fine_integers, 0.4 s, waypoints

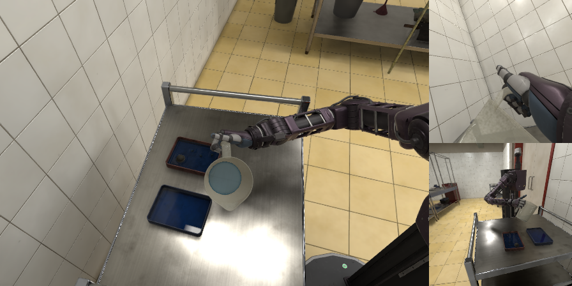R 491 -343 1054, 70 68 -22, 69 -55 47, 0, tips 54 80 67, 16 33 55, 4 34 53, -7 29 52, -14 27 52. Camera 547 57 1641, -9 -61 -79, -99 17 -2
49094,-34312,105443,-18665,-13807,-18468,0,5422,8018,6710,1598,3337,5486,395,3419,5310,-668,2877,5156,-1378,2673,5226

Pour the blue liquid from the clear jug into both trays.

45865,-34473,102476,-17671,-12000,-18830,0,5447,8021,6663,1607,3368,5460,495,3419,5410,-866,3093,4939,-1177,2644,5267
